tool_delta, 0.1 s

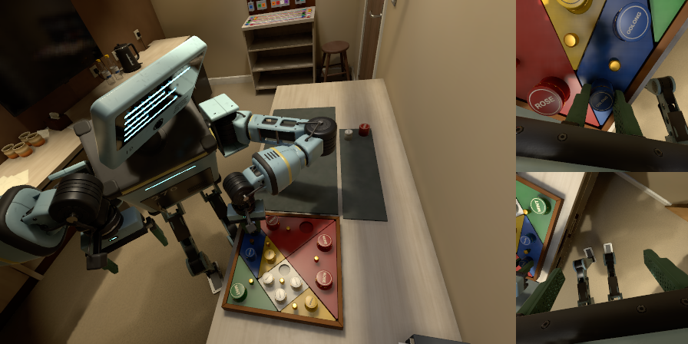R -369 494 271, 0 100 0, -87 0 -49, 110. L -143 712 447, 0 100 0, -100 0 -4, 31. Base. Camera 767, -12 70 70, 98 17 0

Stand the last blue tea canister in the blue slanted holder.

L500500503500500500491 B500500500
